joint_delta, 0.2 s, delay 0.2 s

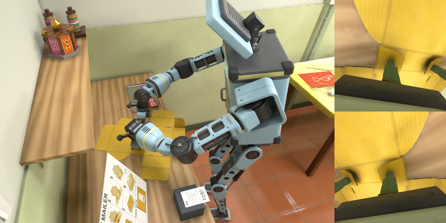R joints 74 3 -79 49 73 -71 44, 543 -2 28, 0 21 -98, 0 -98 -21, 0. L joints 70 25 -74 66 74 -73 37, 540 156 27, -1 -21 -98, 1 -98 21, 0. Torso joints 505. Base. Camera 297 1010 1095, 7 -74 -67, -100 -9 0

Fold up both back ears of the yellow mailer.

R515540505567497467526501 L519530502536509471509501
